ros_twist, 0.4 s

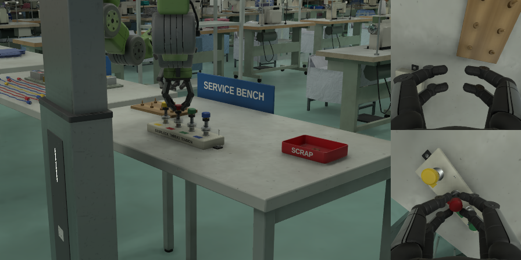R 291 177 922, 0 0 -100, 89 -45 0, 13, tips 18 -14 146, 18 15 146, -18 14 147, -18 -14 147. L 391 395 929, 0 0 -100, 91 41 0, 28, tips 19 22 130, 18 -22 131, -18 -22 131, -18 22 130. Base. Camera -567 -1415 1313, 49 84 -25, 86 -50 0

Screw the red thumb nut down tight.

right_twist: {linear: {x: -0.001, y: -0.001, z: 0.001}, angular: {x: 0.00, y: 0.00, z: 0.20}}
right_gripper: {position: 0.001}
right_thumb: {thumb_x: 0.000, thumb_y: 0.011, thumb_z: 0.000}
right_index: {index_x: 0.000, index_y: -0.010, index_z: 0.000}
right_middle: {middle_x: 0.000, middle_y: -0.012, middle_z: 0.000}
right_ring: {ring_x: 0.000, ring_y: 0.010, ring_z: 0.001}
left_twist: {linear: {x: 0.000, y: 0.000, z: 0.000}, angular: {x: 0.00, y: 0.00, z: 0.00}}
left_gripper: {position: 0.029}
left_thumb: {thumb_x: 0.000, thumb_y: 0.000, thumb_z: 0.000}
left_index: {index_x: 0.000, index_y: 0.000, index_z: 0.000}
left_middle: {middle_x: 0.000, middle_y: 0.000, middle_z: 0.000}
left_ring: {ring_x: 0.000, ring_y: 0.000, ring_z: 0.000}
cmd_vel: {linear: {x: 0.000, y: 0.000}, angular: {z: 0.000}}
